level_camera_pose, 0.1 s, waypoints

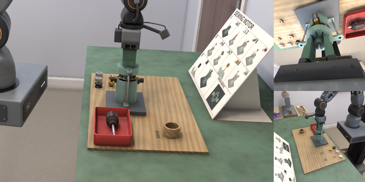R 14 450 1302, 1 100 0, 2 0 -100, 23. Base. Camera 1409, 3 39 92, 100 -8 0
R504612576501600500502500400023 B500500500

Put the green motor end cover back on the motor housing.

R504613576501600500502500400015
